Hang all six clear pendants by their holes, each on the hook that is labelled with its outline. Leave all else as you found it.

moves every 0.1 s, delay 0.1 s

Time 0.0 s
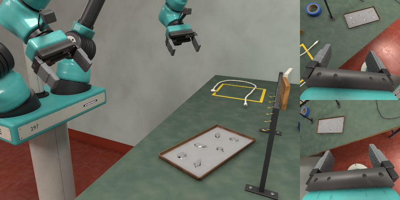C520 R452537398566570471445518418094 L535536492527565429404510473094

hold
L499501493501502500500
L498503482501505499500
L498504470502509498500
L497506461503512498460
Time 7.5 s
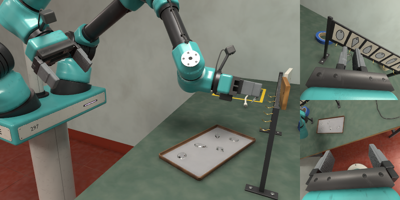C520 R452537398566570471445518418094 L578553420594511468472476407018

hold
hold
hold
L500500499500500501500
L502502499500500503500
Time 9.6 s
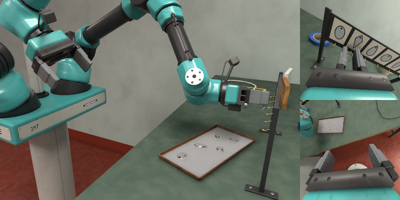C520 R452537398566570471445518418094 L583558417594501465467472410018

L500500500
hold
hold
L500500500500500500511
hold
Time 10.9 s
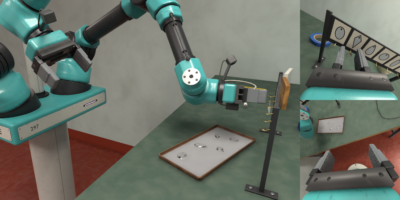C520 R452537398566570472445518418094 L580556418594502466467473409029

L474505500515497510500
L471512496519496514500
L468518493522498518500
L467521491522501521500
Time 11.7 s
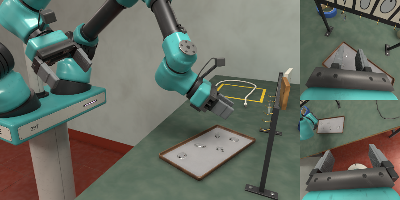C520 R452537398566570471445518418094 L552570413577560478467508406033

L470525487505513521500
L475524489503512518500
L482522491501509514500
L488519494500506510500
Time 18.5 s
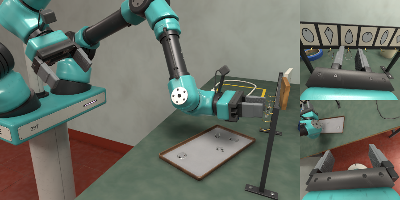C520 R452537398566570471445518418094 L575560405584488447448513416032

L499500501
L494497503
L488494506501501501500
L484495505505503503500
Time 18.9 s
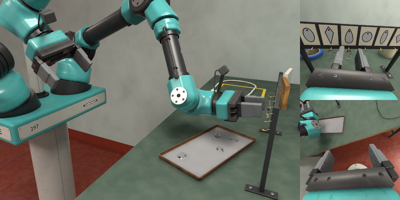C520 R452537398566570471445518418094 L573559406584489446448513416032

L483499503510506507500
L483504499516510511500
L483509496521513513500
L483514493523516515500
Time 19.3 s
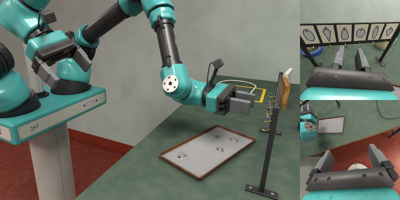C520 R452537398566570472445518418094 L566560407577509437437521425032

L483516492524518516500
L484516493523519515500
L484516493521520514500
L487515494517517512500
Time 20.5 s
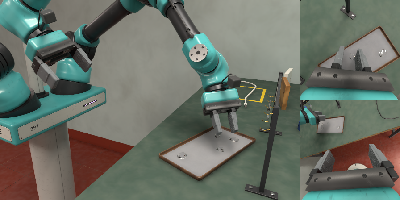C520 R452537398566570471445518418094 L549578399504580440401509505032

L494518498506511507500
L496511499503506504500
hold
hold
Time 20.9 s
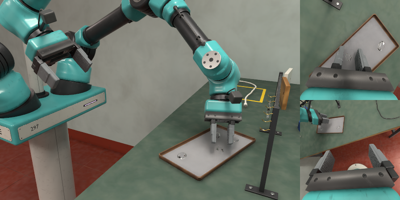C520 R452537398566570471445518418094 L547584399489584446402500519032

hold
L500505500
L500509500
L500510500
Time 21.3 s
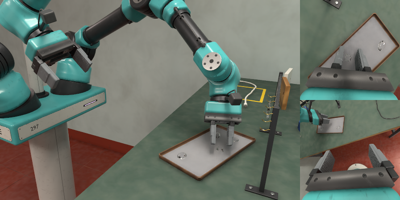C520 R452537398566570471445518418094 L547586399489584446402500519032

L500508500
L500506500
L500504500
hold
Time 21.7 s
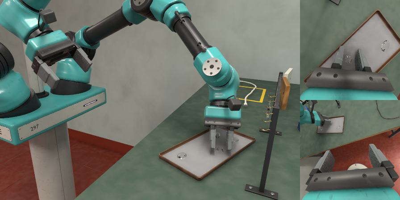C520 R452537398566570471445518418094 L547589399489584446402500519032

hold
L500499500500500500482
hold
hold
hold
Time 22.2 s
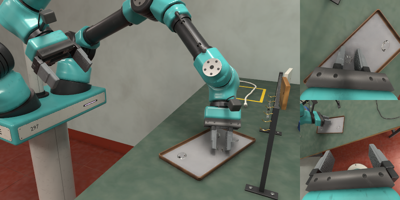C520 R452537398566570471445518418094 L547589399489584446402500519020

hold
hold
L500500500500500500494
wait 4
L500494499
L500487499500501499500
L499483498501507495500
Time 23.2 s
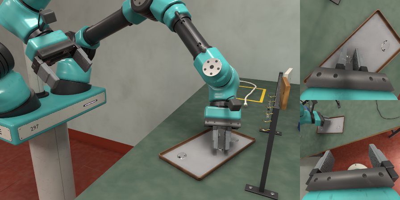C520 R452537398566570471445518418094 L547587398489584446402500519019

L499485496502513491500
L499486494503518488500
L499487494504522487500
L499487492505524485500
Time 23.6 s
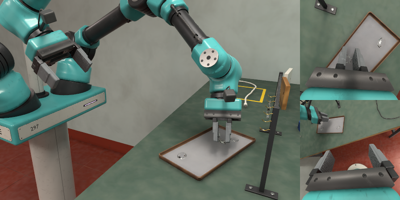C520 R452537398566570471445518418094 L546580397490587451409513540019

L500487492505526484500
L500488492506527484500
L500489491507528484500
L499490490508528484500
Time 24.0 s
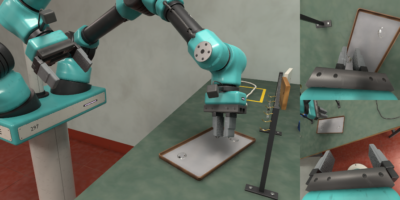C520 R452537398566570471445518418094 L546575393494592462437526573019

L500490491508527485500
L501489491508527485500
L501489491509528485500
L501490490510527485500
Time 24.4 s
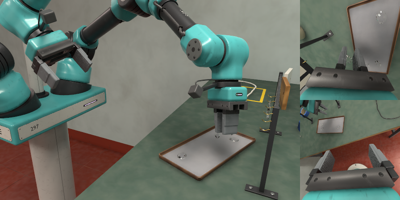C520 R452537398566570471445518418094 L546570389502596474480526594019

L502491491511527486500
L502490490512527486500
L503490490513526486500
L503491489514525486500
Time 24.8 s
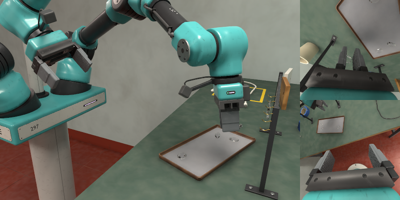C520 R452537398566570471445518418094 L547566385515598487524509597019

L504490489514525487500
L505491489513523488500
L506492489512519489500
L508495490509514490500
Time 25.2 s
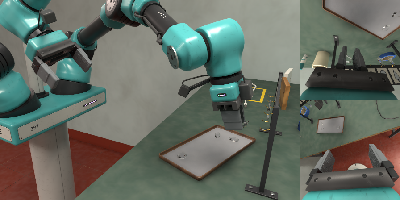C520 R452537398566570471445518418094 L549562380531595498556484581019

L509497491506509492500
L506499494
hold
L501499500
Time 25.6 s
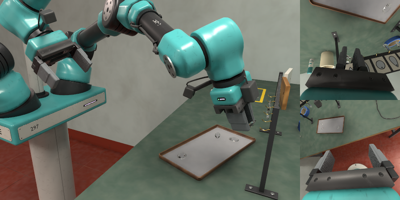C520 R452537398566570471445518418094 L552561377539592501563473573019

L500499500500501500500
L500500500
hold
hold
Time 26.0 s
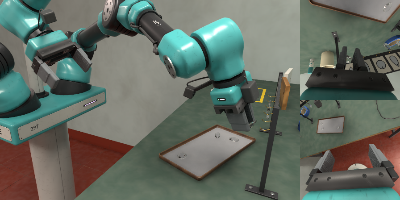C520 R452537398566570471445518418094 L552561377539592501563473572019

L502502499498500498500
L503504498497501496500
L503505498497502496500
L502505498498502497500
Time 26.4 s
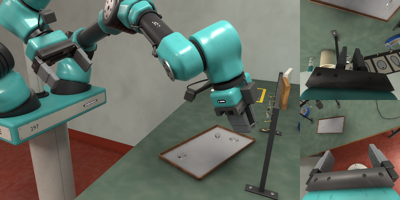C520 R452537398566570471445518418094 L553562377543590497563472572019

L503503499
L503502499499500499500
L503503498498500497500
L503504498497500494500
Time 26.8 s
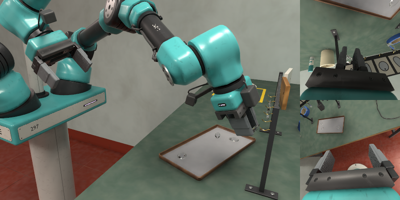C520 R452537398566570471445518418094 L554563376546589495563472573019

L504504498496500492500
L500500500500500500500
hold
hold
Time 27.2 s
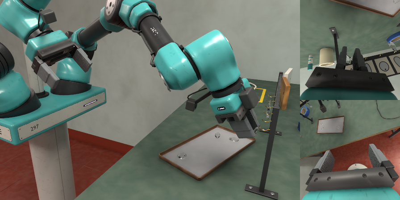C520 R452537398566570471445518418094 L554564376548587494562471573019

hold
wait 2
L499499501
L498498501
L497497501
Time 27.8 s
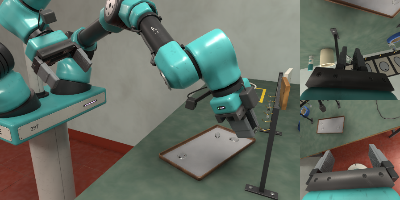C520 R452537398566570471445518418094 L554563376548587494562471573019

L496498502
L496496502
L495495502
hold
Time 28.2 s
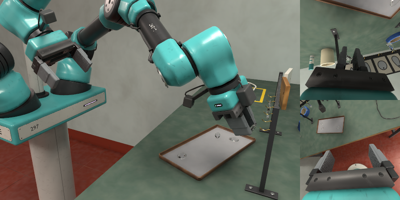C520 R452537398566570471445518418094 L552562377548587494562471573019

L499499501
hold
hold
hold
L502502500499501500500
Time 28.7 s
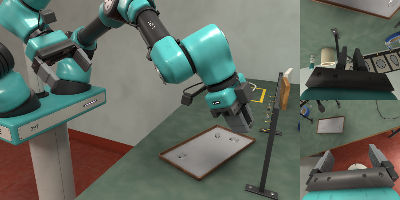C520 R452537398566570471445518418094 L552561377548587494562471573019

L504503500498502499500
L505503500498501499500
L504502499
L503502499499500499500
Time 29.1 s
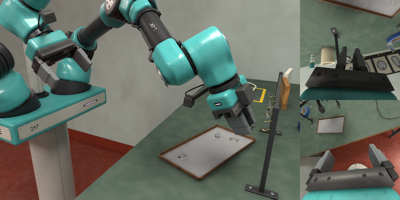C520 R452537398566570471445518418094 L554563377549587491563472573019

L503503498499500498500
L504503498498500496500
L504504498496500493500
L504504498495500492500
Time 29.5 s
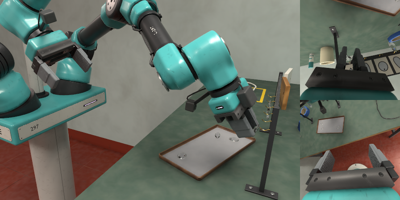C520 R452537398566570471445518418094 L555564376554583488561471574019

L504504498495501491500
L500500500500500500500
L499498501502500504500
hold
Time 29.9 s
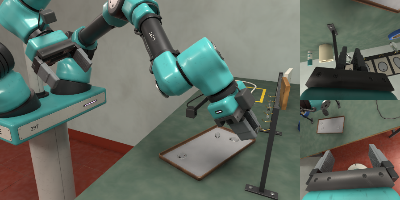C520 R452537398566570471445518418094 L556565376557581487560470574019

L500500500
hold
L500500500
L500500500500500499500
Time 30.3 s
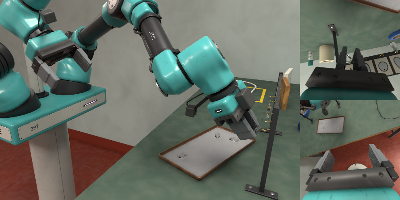C520 R452537398566570471445518418094 L556565376557581487560470574019

L502501499498500495500
L504502498495500492500
L503502499495501492500
L499500501502500503500
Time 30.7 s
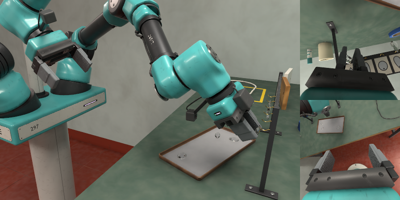C520 R452537398566570472445518418094 L557565375564574482557468575019

hold
hold
hold
L500500500
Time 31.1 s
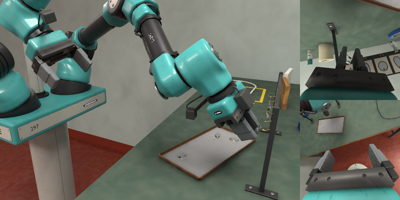C520 R452537398566570471445518418094 L556565376560578485559469575019

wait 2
L500502499500498500500
L501502498500497500500
L502502498
L500500500
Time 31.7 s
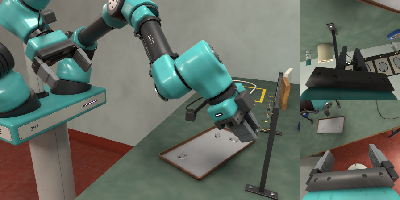C520 R452537398566570471445518418094 L556566375561578487557469576019

hold
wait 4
L500499500
L499498500500499501500
L497498501499498502500
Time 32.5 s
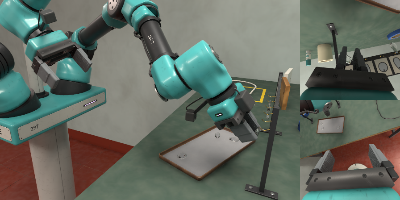C520 R452537398566570471445518418094 L556565375561579487557469576019

L496498501498497506500
L496496500497495510500
L495496499496493514500
L495496499495493515500
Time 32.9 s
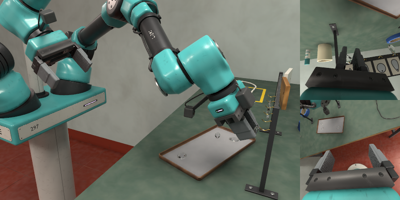C520 R452537398566570471445518418094 L554564375552584488555478581019

L496497499494493516500
L497497499494492516500
L498498498495492515500
L498498498496494514500
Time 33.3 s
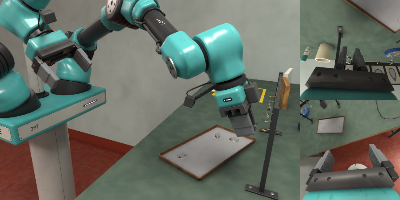C520 R452537398566570471445518418094 L553563375533593485548497588019

L498499498497495511500
L499499499497497507500
L500500499
L501499500500499501500
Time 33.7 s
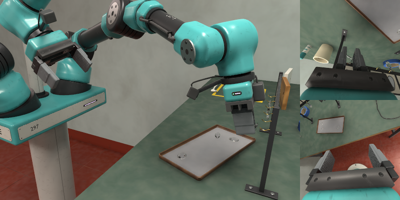C520 R452537398566570471445518418094 L552562374520596482542508590019

hold
hold
hold
L500501500
L501502499
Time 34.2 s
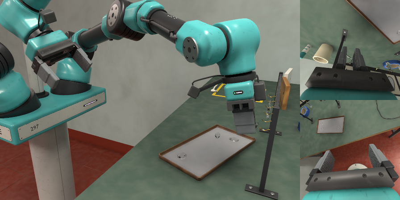C520 R452537398566570471445518418094 L552562374520596483542508591019

hold
L502501499
hold
L501501500
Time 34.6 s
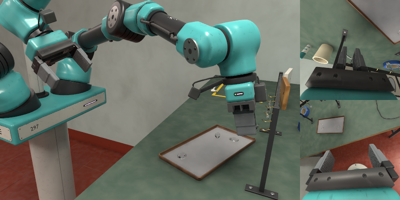C520 R452537398566570471445518418094 L553563373520596482542508591019

L501501500
L502502499
hold
L502501499
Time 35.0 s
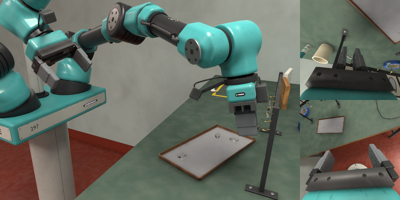C520 R452537398566570471445518418094 L553563373520596483542508591019

L503501499499500499500
L503502498499500498500
L503501498498500496500
L503502498497500495500
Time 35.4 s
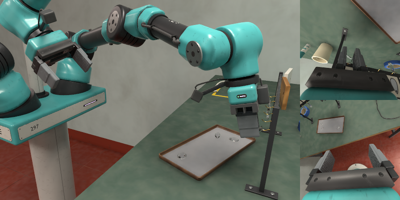C520 R452537398566570471445518418094 L554564373522596482542508590019

L503501499496500494500
L503501499497500494500
hold
L501500499499500499500
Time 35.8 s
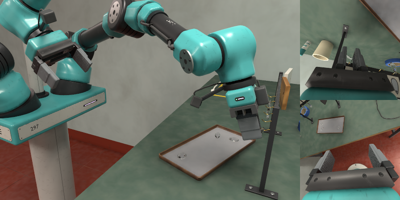C520 R452537398566570472445518418094 L556565372530593477542508590019

L500500500500500500500
hold
hold
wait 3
L500500500500500500511
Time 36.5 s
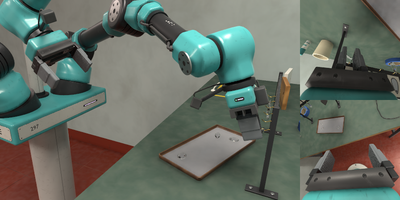C520 R452537398566570471445518418094 L556565372530593477542508590019

hold
hold
hold
hold
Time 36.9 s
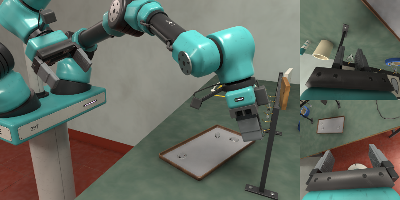C520 R452537398566570471445518418094 L556565372530593477543508590030

hold
hold
L496498501
L492496504
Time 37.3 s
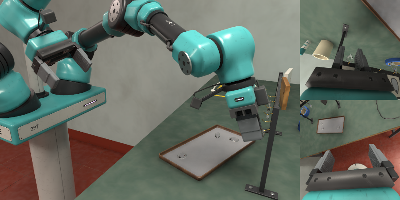C520 R452537398566570471445518418094 L555565372530593477542508590030

L487494508500500501500
L484494512499498503496
L485497518496491509500
L490503524494484514500
